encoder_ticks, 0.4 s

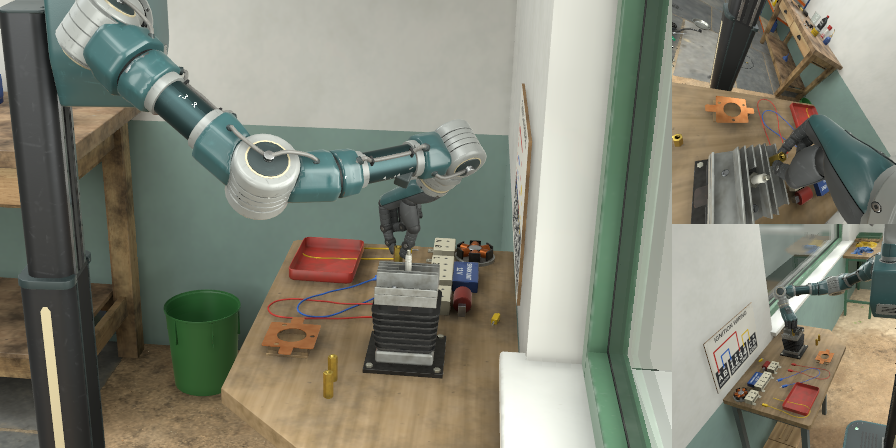R joints 52 25 -51 67 88 -102 -102, 523 -96 181, 0 1 -100, -71 71 1, 2, tips 17 35 124, 16 59 126, 7 45 63, -10 42 56, -22 42 51. Torso joints 876. Base. Camera 474 -1678 829, -3 93 -36, 100 4 0
2640,2338,1472,2809,3044,887,889,2,17,35,124,16,59,126,7,45,63,-10,42,56,-22,42,51,876,0,0,2048

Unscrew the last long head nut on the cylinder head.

2510,2434,1573,3006,2987,1118,1299,5,16,33,124,15,62,126,7,45,63,-10,41,56,-22,42,50,876,0,0,2048
